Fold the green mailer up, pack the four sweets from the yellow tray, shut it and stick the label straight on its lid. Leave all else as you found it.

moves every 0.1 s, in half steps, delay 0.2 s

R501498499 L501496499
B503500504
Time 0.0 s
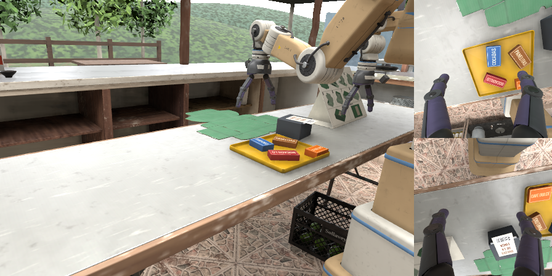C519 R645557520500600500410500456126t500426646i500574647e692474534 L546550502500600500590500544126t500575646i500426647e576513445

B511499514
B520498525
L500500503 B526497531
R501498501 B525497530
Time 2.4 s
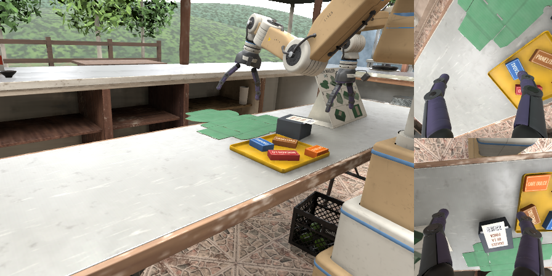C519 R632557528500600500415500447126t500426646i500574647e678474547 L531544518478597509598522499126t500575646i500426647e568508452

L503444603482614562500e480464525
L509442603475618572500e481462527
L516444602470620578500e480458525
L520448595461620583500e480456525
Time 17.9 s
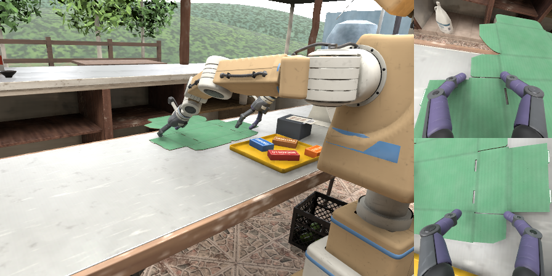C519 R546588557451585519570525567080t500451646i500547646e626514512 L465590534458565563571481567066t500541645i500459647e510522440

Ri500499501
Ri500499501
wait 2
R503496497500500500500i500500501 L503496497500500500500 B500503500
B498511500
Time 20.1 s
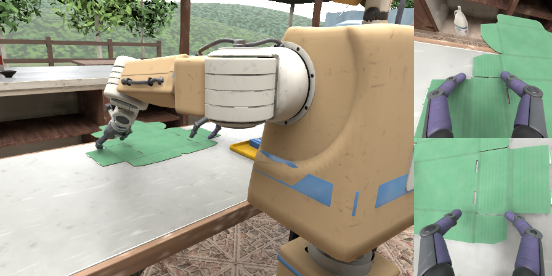C519 R499588518451585519570525567082t500451646i500550647e580514473 L419590494457565563571481568066t500542646i500459647e465522400

Ri500495500 B460528514
Ri500495500 B453533516
B448536518
B447537518
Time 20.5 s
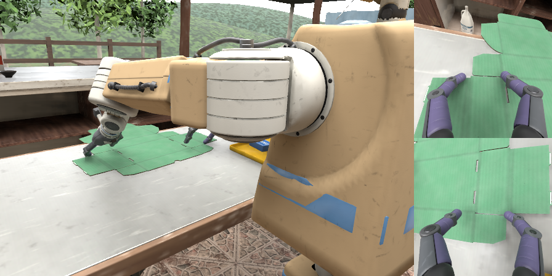C519 R494588499451585518568525570081t500451646i500549647e576513457 L415590473455565561569482570066t500542646i500459647e462522380

B449536518
Ri500497500 Li500499500 B453533516
B459529514
Ri500498500 B468523512
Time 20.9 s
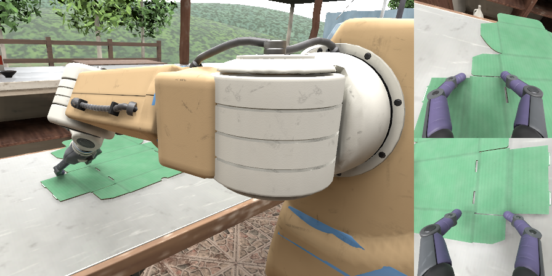C519 R487588468450585515564525573080t500451646i500547647e571514430 L409590438452565559565481573066t500542646i500459647e462522348

B478516508
B489507504
Ri500499501
hold
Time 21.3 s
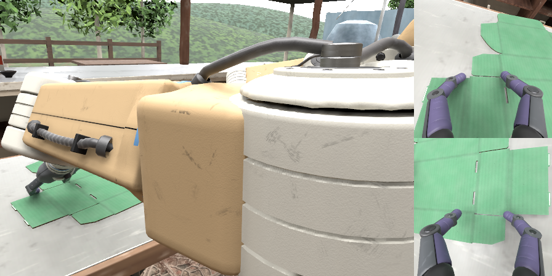C519 R483588448449585514561525575080t500451646i500547647e568514413 L406590415450565558563481575066t500542646i500459647e462522327

Ri500501501 Li500499500
Ri500503500
Ri500503500
Ri500503500
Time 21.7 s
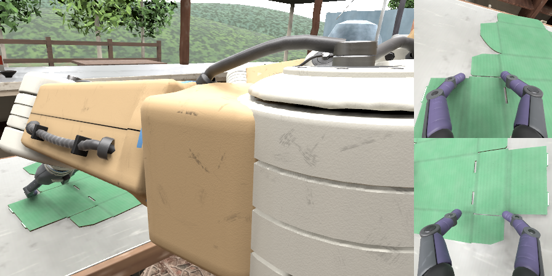C519 R483588447449585513561525575078t500451646i500545647e568514412 L406590414450565557563482576067t500542646i500458646e463522326

Ri500503500
Ri500504500
Li500500501
hold
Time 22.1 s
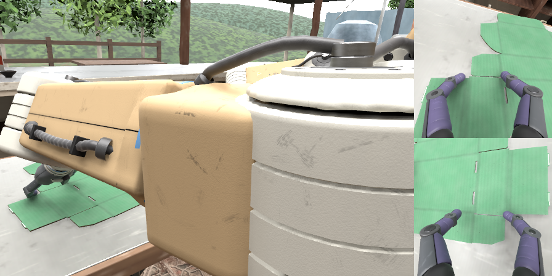C519 R483588447449585513561525575079t500451646i500547647e568514412 L406590414450565557563482576067t500542646i500458646e462522326

R507496499500502500500i500505500 L504496501500502500500i500501501
R514496500500504500500 L506496511499504499500
R523498497499506499500 L514494514500506497500i500501500
R531496489i500501500e525488529 L527494504499508496500
R543496478496504499500i500499500e536484540 L535494490497506491500
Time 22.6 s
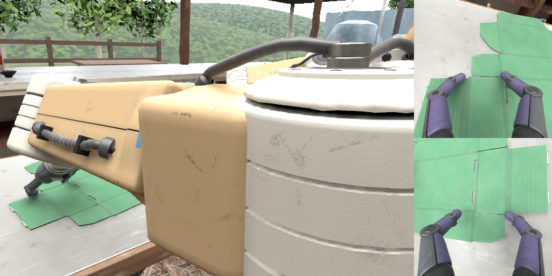C519 R484588447450585514563524574083t500451646i500551647e569513413 L406590416451566557564482575067t500542646i500458647e464523328

R551496472 L543494481496506490500
R560496467494504497500i500498500 L554494478494508489500
R567496462494504497500 L560494475492510486500
R571498461493504496500 L564494477493510484500
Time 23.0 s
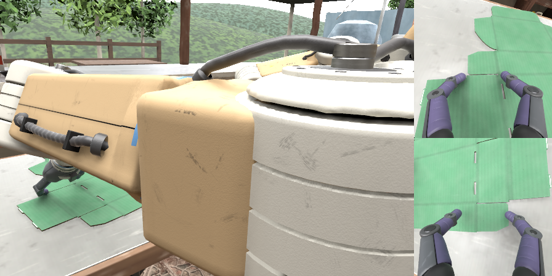C519 R492588443451586514565525572083t500451646i500550647e577508421 L414589414458570558567481572067t500542646i500459647e461519325

R577498458493504496500 L568494475490510484500
R580498455493504496500 L570496474489510483500
R581498454493504496500 L574496472489512483500
R581498454492504494500 L575496474489512483500
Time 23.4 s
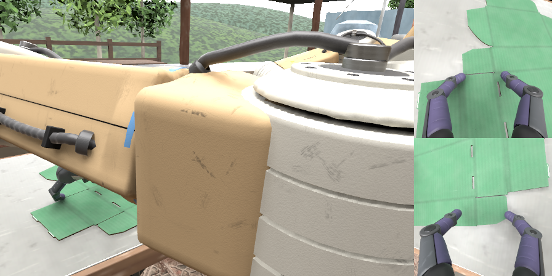C519 R507588434453587513568527568082t500451646i500550647e589504429 L427589409469577555569478569067t500542646i500458647e457514319

R582500453492504494500 L575496474489512483500
R584500451492504494500 L577496472489512483500
R582500453492504494500 L574496472489512483500i500502500
R578500454492504494500 L571496475489512483500
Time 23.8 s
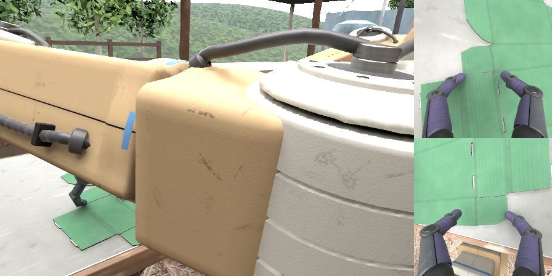C519 R524588425456589510571528565082t500451646i500550647e600501435 L443589403483584551572475564067t500542646i500458647e455510316

R574502458492504494500i500498500 L567498477490512484500
R568504461493504496500 L562498478490510487500
R560508464493504496500 L557498481490508487500
R555510468i500498500e518502504 L551498483492508489500i500503500
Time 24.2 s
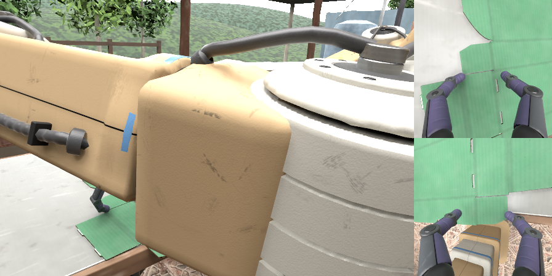C519 R538588417458590507573529562082t500451646i500550647e609500437 L456588398495589546575473561068t500542646i500458647e454508314

R546510472494502497500e514500503 L543500486493508490500
R536506476494502497500 L534500489494506491500
R524504485 L526500492497504494500i500504500
R516500490i500499500 L516500496499502496500
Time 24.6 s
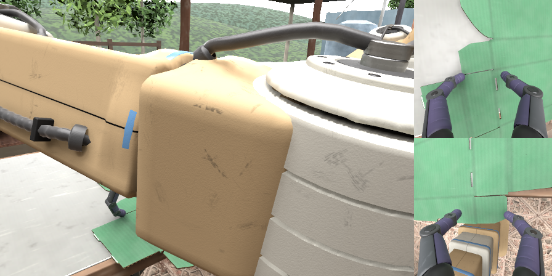C519 R550589409460591505575530559081t500451646i500549646e614499438 L467588394505592540576471558067t500542646i500458646e455506315

Li500503500
hold
Ri500498500
hold
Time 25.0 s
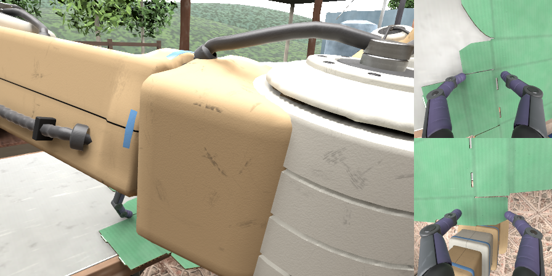C519 R553589408460592504576530558082t500451646i500550646e615499438 L470588394507592538577471557066t500542646i500459646e455506316

Li500502501
hold
R497498497
hold
R497498497i500497501
Ri500496501
Ri500495501
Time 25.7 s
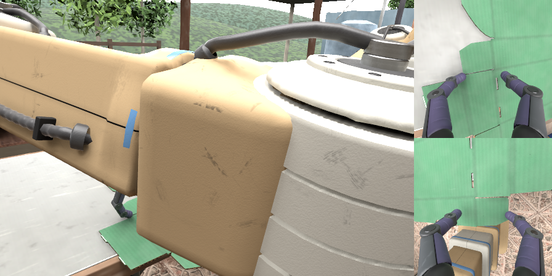C519 R552589408461592504576530558083t500451646i500551646e614499438 L470588394507592538577471557066t500542646i500459647e455506316

hold
R500494497i500494500e506508503
R500486497e507514504 L501502499e503500503
R501480499i500494500e511516506 Le503496506
R500472500i500494500e511510506 Le503494506
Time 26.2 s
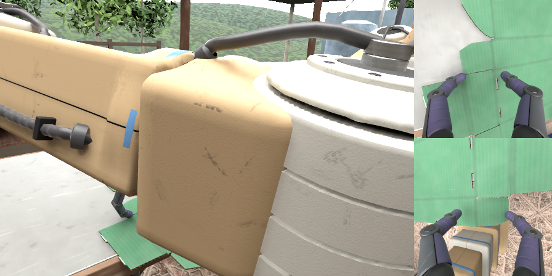C519 R552589408460592504576530558083t500451646i500551647e615500438 L470588394507592538577471557066t500542646i500459647e455506316

R500468500500502500500e508502503 Li500501500e504494504
R501462499i500501500e507496501 Le504492507
R501458499i500503500e507492501 L500502500e507492507
R503458497i500504500e506490500 Li500499501e507490507
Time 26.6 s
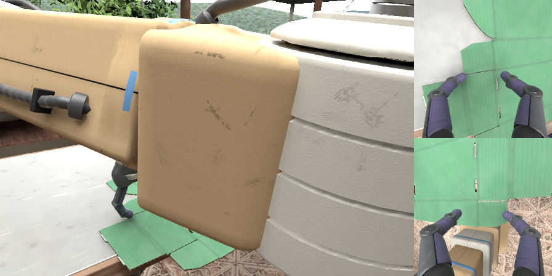C519 R552585408460592504576530558078t500451646i500546647e616501439 L470588393507592538577471557065t500542646i500460647e455504316

R501456499e506486500 Le508486509
R501462499e504488499 Li500498501e507488507
R500464497e504490499 Le507492507
R500468497e504494499 L500500497i500497500e506494506
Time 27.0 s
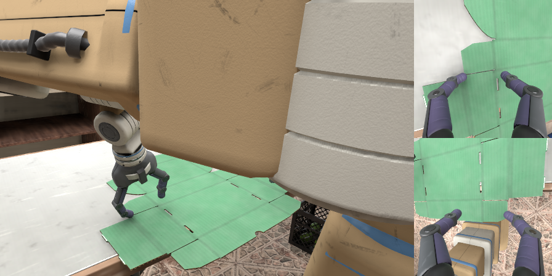C519 R552575408461592504576530558081t500451646i500548647e618499439 L470588394507592538576470557064t500542646i500461647e457501317

R500476497e503500497 Le503496506
R501486499e501510499 Li500497500
R500492497e499514499 Li500496501
Re499510499
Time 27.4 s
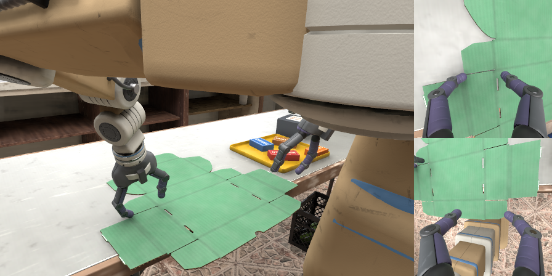C519 R552569408461592504576530558082t500451646i500549647e619497439 L470588394507592538577470557065t500542646i500461646e458498318

Li500495501
hold
Li500495501
R496496507500498500500t500505500i500495500 Li500494501
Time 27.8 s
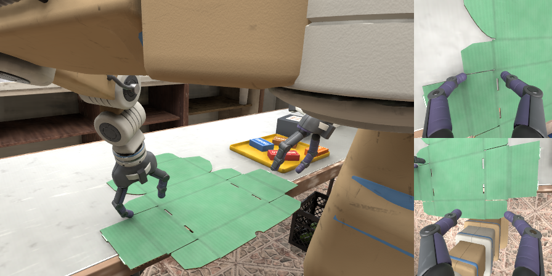C519 R552569408461592504576530557082t500451646i500549647e618499439 L470588394507592538577470557065t500542646i500461647e458498318

R468498548500496500500e516490504
R441502594497494500500e508490500
R428508612499492501500i500495500e497496500 L499500499i500494500
R431512607499492501500t500501500e480510497
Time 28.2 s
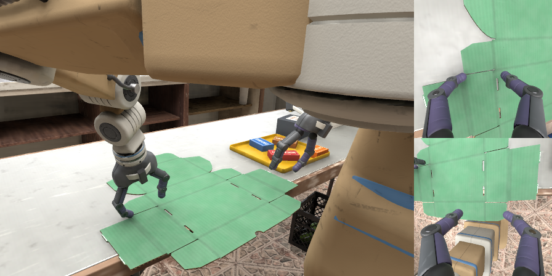C519 R550569412461592503575530559075t500454646i500546647e619498439 L470588394507592538577470557065t500542646i500460647e458498318

R440516593t500502500e462518493 Li500493500
R446520579501496501500i500496500e456516490
R453528563t500511499i500484498e452512488
R460536551t500504499i500494499
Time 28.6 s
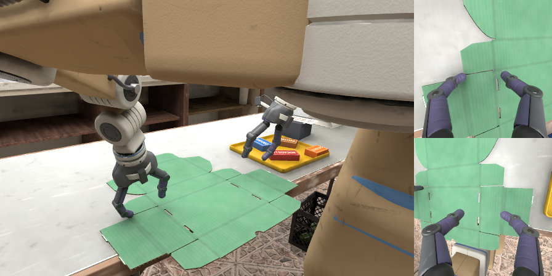C519 R536572434461592499573531562069t500456646i500541647e615499438 L470588394507592538577470557066t500542646i500459646e458498318

R469544536t500499500i500504500
R479548524 Li500494501
R491542508
R500532497i500503500
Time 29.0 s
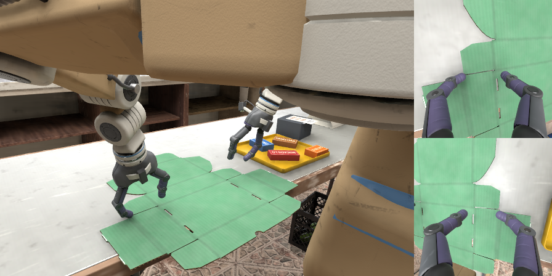C519 R527580446461592499572531563056t500461646i500534646e606502436 L470588394507592538577470557067t500542646i500459646e458498318

R503520494
R504514493
R510506490500502500500 L501500496
R516500485500504500500 L503500494
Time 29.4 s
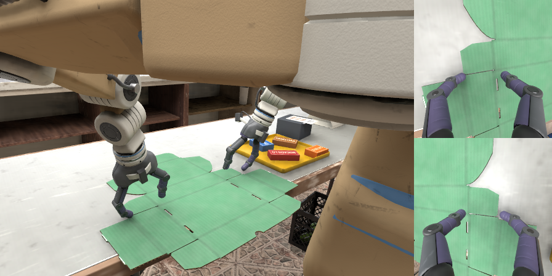C519 R526588447461592500572531563065t500459646i500540646e604506435 L470588394507592538577470557067t500542646i500459647e458498318

R520498480 L503500494
R520498478500504500500 L504500493i500495501
R520498480i500502501 L504500493
R519498482499504501500 L504500493
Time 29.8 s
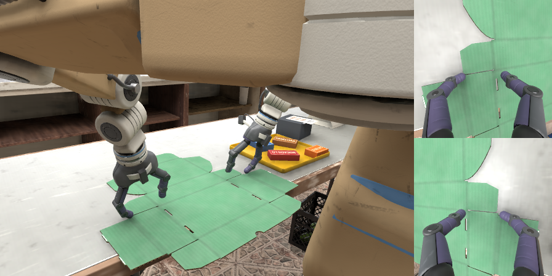C519 R528588444461592501573531562064t500459646i500540646e607507435 L470588394507592538577470557067t500542646i500458647e458498318

R513498487 Li500496500
hold
Ri500503500 Li500497500
hold
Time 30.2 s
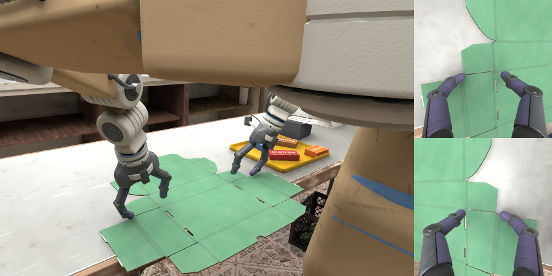C519 R532588441460592502574531560065t500459646i500540647e612508436 L471588393507592538577470557068t500542646i500458647e457498318

R500498500 L500496497t500506500i500490500
R500488511 L496476496t500507500i500487500
R498478524i500503500 L493456496i500487500
R496478527496498501500i500501500 L496456499500496497500i500496499
R497484523487496504500i500499500 L503474497499492496500i500503500
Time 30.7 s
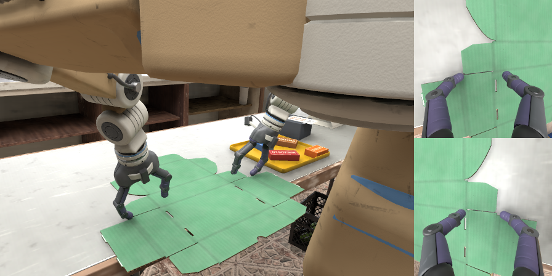C519 R532588442460592501574531560066t500459646i500541647e611507436 L471587393507592538577470557079t500547647i500451647e457497317

R496490521476494510500 L517488497496476484500i500505500
R496492521466490514500 L528494497492458474500
R496496516462488515500 L537498498489448469500
R497498511459488518500e431504473 L542498498486442466500
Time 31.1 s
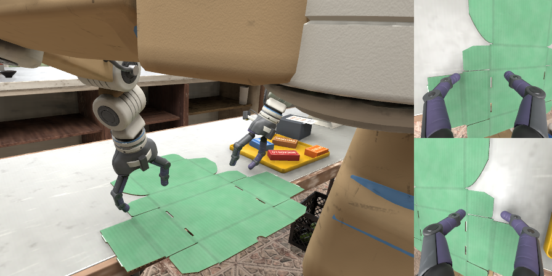C519 R531585447458591494572537559067t500459646i500542647e610506436 L471581393508592538573468561084t500549646i500448647e456494316

R499496507466490517500e421510463 L547498496483436463500
R501490507480494511500 L557498498479422456500
L565498498474412450500
L569498499469412452500
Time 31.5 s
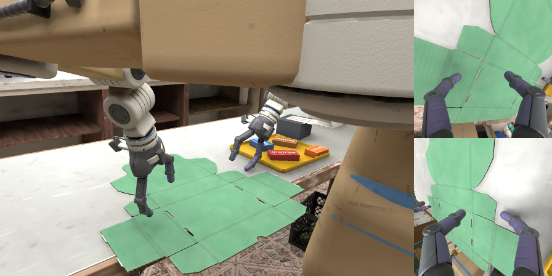C519 R529585450449578464561562550066t500459646i500541647e599507432 L480581392516593534529463588082t500549646i500450647e458498318

L569500502471418456500
L564500505473430464500
L554500506478450474500
L542502509487472484500
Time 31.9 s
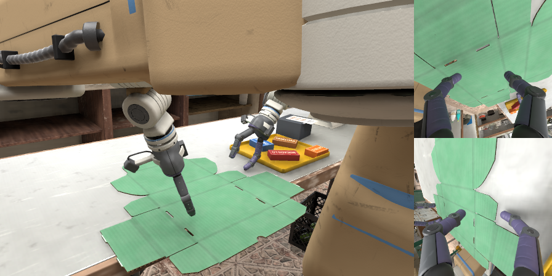C519 R529584451448576461559565548066t500459646i500541647e596507431 L492581392527592529468480593082t500549646i500451647e461505321

L535508513494488491500
L530518516499496499500
L527528516
L520534514
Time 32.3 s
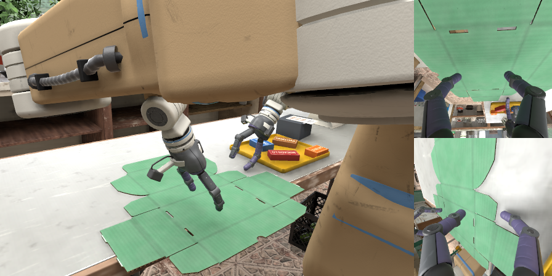C519 R529584451448576461559565548066t500459646i500541647e596507431 L504583395533591526438500579082t500549646i500451647e465508326

L514534509
L507524504
L504518499
L500514497t500501499
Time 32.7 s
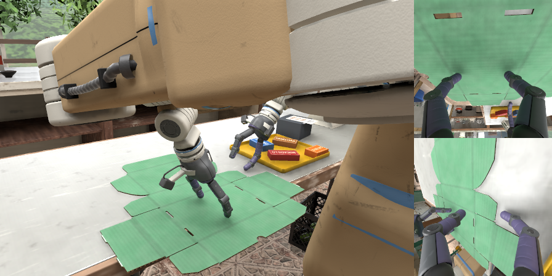C519 R529584451448576461559564548066t500459646i500541647e596507431 L508589398533591526438500578082t500549646i500451647e471512330

L501518496503500503500t500497500i500509501
L503514494513500510500t500491500i500517500
L504510493521500519500t500490500i500518500
R501496496 L504508493525500523500t500493500i500513501
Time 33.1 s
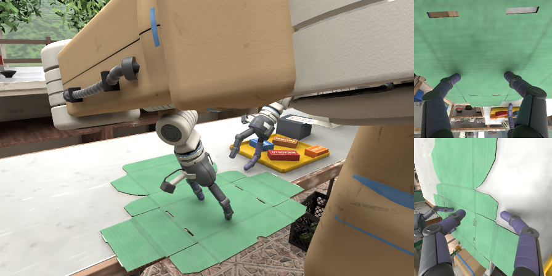C519 R529584451448576462559565548066t500459646i500541647e595508431 L508591399533590527438500578082t500548646i500449646e471513330

L503508494525498523500t500499500i500509501
L501508493525498520500t500502500i500506502
R497498494 L500508494521498516500t500503500i500505502
R485498484 L499510499513498510500t500503500i500503502
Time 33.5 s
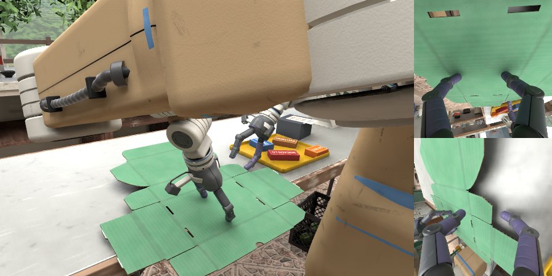C519 R529584450448576461559565548066t500459646i500541647e595508431 L509590398523589540440481577075t500543646i500451645e467515324

R472498474
R466500469 Lt500504501i500502502
R469500471
R483498483
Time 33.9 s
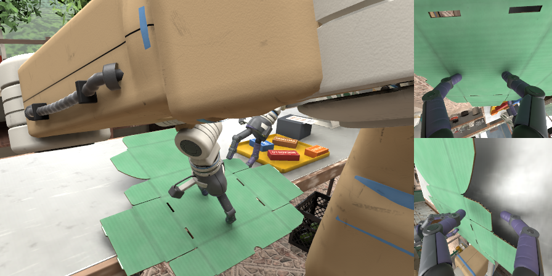C519 R526584448448576461559565548066t500459646i500541647e594508430 L510589397518586547441471575076t500544646i500452645e465516322

Lt500503500i500501502
hold
Lt500503500
hold
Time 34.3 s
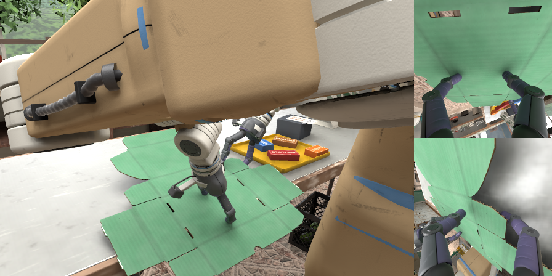C519 R522585445448576462559564548066t500459646i500541647e592508429 L510589397518586547441471575077t500545646i500451645e465516322

hold
R503496497
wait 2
R501496496504502501500 L494516503494498497500
R500492494507502501500 L494518506485498490500
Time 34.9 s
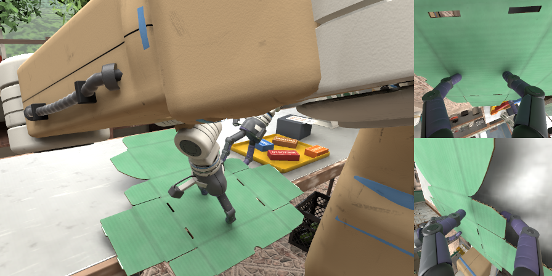C519 R522584445448576462559564548066t500459646i500541647e592508429 L510589397518586547441471575078t500546646i500451645e465516322

R499488496508502500500 L493520507480498486500
R494482491509502497500 L494522506480498486500
R482472481510502493500 L493522504480498486500
R469462471514500486500i500499500 L494522503482500487500
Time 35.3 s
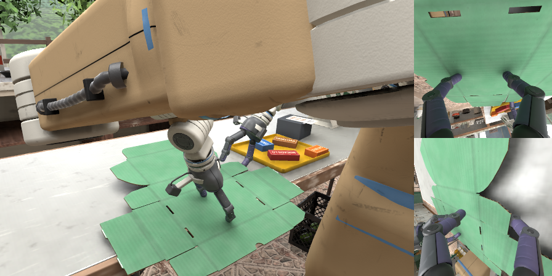C519 R522584444448578465560563550066t500459646i500541647e597508431 L509590398525589538439484578078t500546646i500451645e467515325

R457464461517500480500 L497520500489500494500
R448470453519502479500 L499518499497498500500
R444488449517502480500i500497500
R444506449514500480500
